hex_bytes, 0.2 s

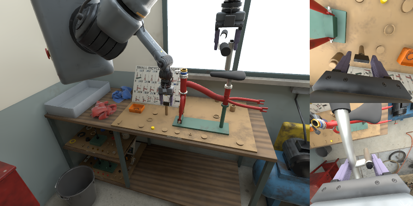R 274 159 695, 1 100 0, 95 -1 -33, 61. L 47 585 1001, 0 100 0, -94 0 34, 59. Base. Camera 698, -3 50 86, 100 6 0

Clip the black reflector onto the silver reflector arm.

80080080080080080075180780780A7FF801801CBF800800800
